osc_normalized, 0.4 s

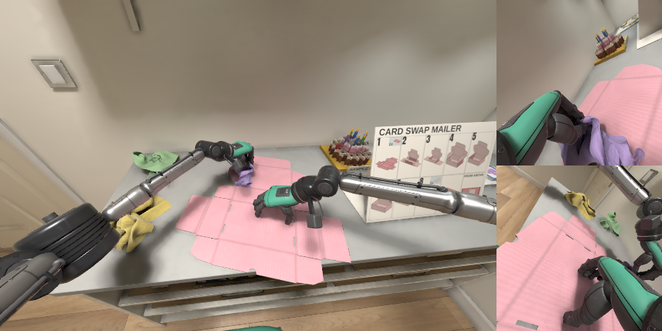R 430 -121 16, 2 0 -100, 41 91 1, 79, tips 15 -1 124, 21 93 125, 4 92 125, -12 94 122, -27 95 107. L 662 -70 48, 23 -27 -94, -60 72 -35, 0, tips 16 -38 125, 22 -53 126, 4 -49 125, -12 -47 122, -27 -88 110. Base. Head -6 33. Camera 147 -8 489, 75 -9 -66, -10 -99 1

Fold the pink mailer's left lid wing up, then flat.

[0.000, 0.000, 0.000, 0.000, 0.000, 0.000, -0.60, 0.006, 0.007, 0.004, 0.000, 0.000, 0.000, 0.001, 0.008, 0.000, 0.000, 0.000, 0.000, 0.000, 0.000, 0.000, 0.156, 0.044, -0.027, -0.001, -0.001, -0.014, 1.00, 0.000, 0.000, 0.000, 0.000, 0.000, 0.000, 0.000, 0.000, 0.000, 0.000, 0.000, 0.000, 0.000, 0.000, 0.000, 0.000, 0.000, 0.000, 0.000, 0.000]
